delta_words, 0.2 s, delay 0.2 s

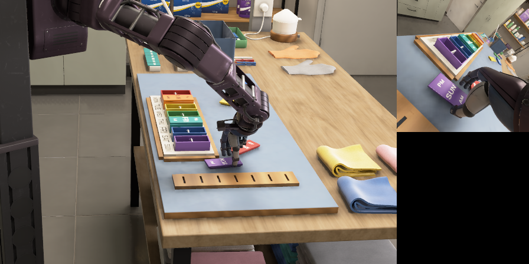R 120 732 1495, 0 100 0, -27 0 96, 47, tips 12 10 105, 20 69 105, 5 70 105, -9 34 55, -18 33 50. Base. Camera 773, 2 41 91, 100 -5 0

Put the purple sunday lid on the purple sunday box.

R down 10 near 1 tipaway 0 open 1t500500500i500500500m500500500r499500499l500500500 B500500500
